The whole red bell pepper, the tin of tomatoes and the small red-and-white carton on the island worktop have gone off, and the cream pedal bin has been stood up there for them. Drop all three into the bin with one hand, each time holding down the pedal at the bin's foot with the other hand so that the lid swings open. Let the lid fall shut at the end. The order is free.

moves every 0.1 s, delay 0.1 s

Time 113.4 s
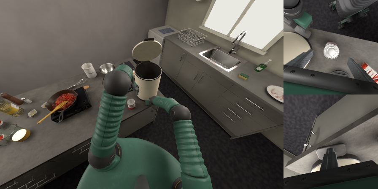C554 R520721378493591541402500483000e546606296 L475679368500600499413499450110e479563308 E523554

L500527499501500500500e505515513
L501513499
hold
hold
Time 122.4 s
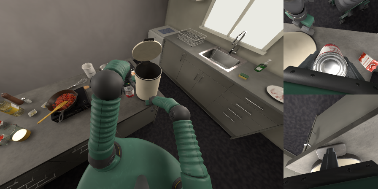C554 R520721379493591542402500483000e546606297 L474651371499599511407503464074e473550293 E523554

L508443510508513501500
L511444513508512501500
L515446517509512501500
L520449521509512501500
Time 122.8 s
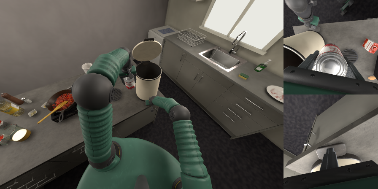C554 R520721379493591542402500483000e546606297 L478628376501597523402505482074e470545284 E523554

L526454526509513501500
L532461531509513501500
L536470535509512501500
L539480538509512501500
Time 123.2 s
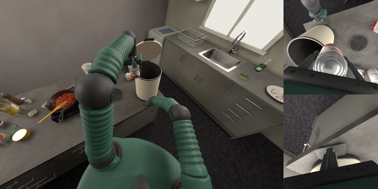C554 R520721379493591541402500483000e546606297 L490612388505594534400504501074e473548288 E523554

L541489540510513501500
L541498540510513501500
L538512539509511500500
L534524536507509500500
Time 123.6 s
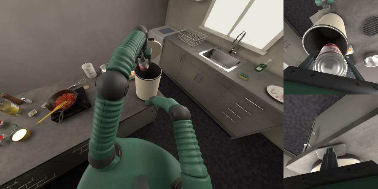C554 R520721379493591541402500483000e546606296 L507611405510589544402501520074e479556299 E523554

L525536530505506500500
L518544524504504500500
L510550518e512520515
L505551513
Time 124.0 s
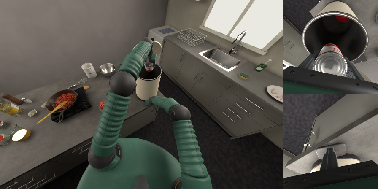C554 R520721378493591541402500483000e546606296 L515630416513587548404500526074e484565308 E523554

L503547510
L501539508
L500531506
L500524504500500500536
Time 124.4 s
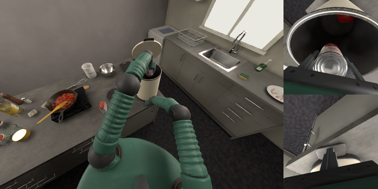C554 R520721378493591541402500483000e546606296 L516647419513587548404500526074e486572313 E523554

L500512502
hold
L500501499
hold
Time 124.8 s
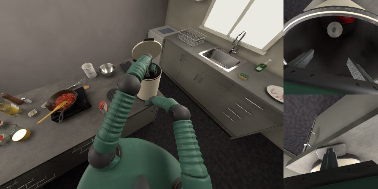C554 R520721379493591542402500483000e546606297 L516650420513587548404500526110e487573314 E523554

hold
hold
hold
L499491498
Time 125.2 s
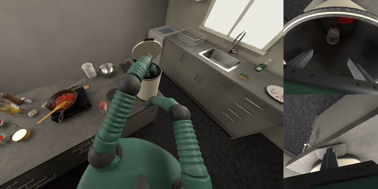C554 R520721379493591542402500483000e546606296 L516650420513587548404500526110e487573314 E523554

L498480494
L496465489
L493457486
L485454482
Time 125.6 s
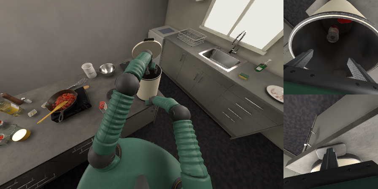C554 R520721379493591542402500483000e546606297 L514638416513587548404500526110e485566309 E523554

L476458478499499500500
L464471476497498500500
L455486475495496500500
L451500475493495500500
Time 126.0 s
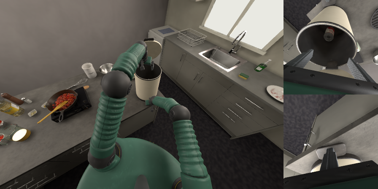C554 R520721379493591542402500483000e546606297 L501625406512588546403501524110e477555299 E523554

L450509476492494500472
L449514477491494501500
L449516477491493501500
L450518476491493501500
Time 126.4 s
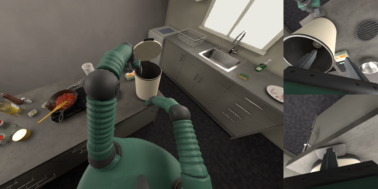C554 R520721379493591542402500483000e546606297 L480630395508593537401503515082e470550294 E523554

L451519476491493501500
L452520477491493501500
L453521477491493501500
L453522477491494501500
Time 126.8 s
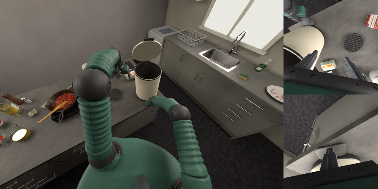C554 R520721379493591542402500483000e546606297 L459638385504596526400503504082e465549293 E523554

L454523477492494501500
L455525477492493500500
L455526478491493500500
L455526478491493501500
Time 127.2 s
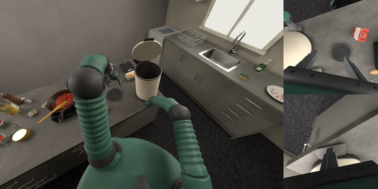C554 R520721379493591542402500483000e546606297 L440649375503599515400503495082e460551297 E523554

L456527478492494501500
L457528478492494501500
L458529479493494501500
L460531481495496501500e487514518
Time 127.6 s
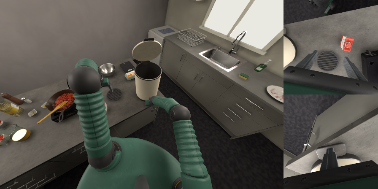C554 R520721379493591541402500483000e546606297 L421661366501600503401502485082e454555304 E523554

L463534482497498501500e485515518
L469539485498498501500e484517518
L477541489e484519517
L487535494e488516514
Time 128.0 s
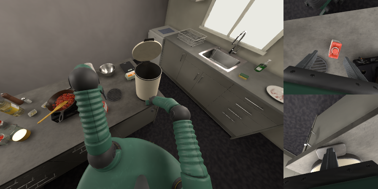C554 R520721379493591541402500483000e546606297 L408678359501600500402501482082e447563311 E523554

L495525498e493512510
L500512500
hold
hold
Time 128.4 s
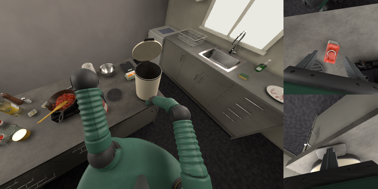C554 R520721379493591541402500483000e546606296 L406685358500600500402500483082e445566314 E523554

L501499500
L501500500
L500506500500501500500
L500514501
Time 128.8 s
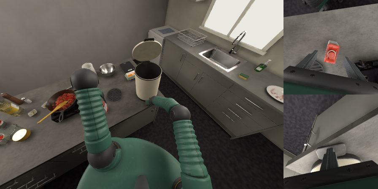C554 R520721379493591542402500483000e546606297 L406686358500600500401500483082e445566314 E523554

L500525501500501500500
L500532502500501500494
L499535501500501500500
L499534501
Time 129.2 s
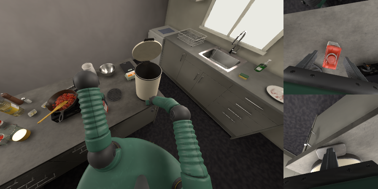C554 R520721379493591541402500483000e546606296 L406699359501600499401500484076e441574319 E523554

L500528501501500500494
L500521501
L499514501500500501494
L500510500
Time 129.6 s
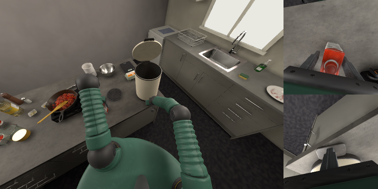C554 R521721379493591541402500483000e547606296 L406709359500600500401500484064e439580323 E523554

L501507500500500500494
L501504500
L500501501501500500494
L500500501
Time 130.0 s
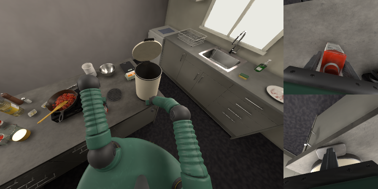C554 R521721379493591541402500483000e547606296 L406711359500600500401500485052e438582323 E523554

L501499500500500500494
hold
L501499500500500500494
L501498500
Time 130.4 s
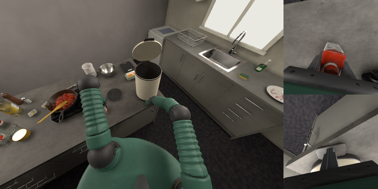C554 R521721379493591541402500483000e547606297 L406711359500600500401500485046e438582323 E523554

L501493500
L501486500
L500475500
L501466500
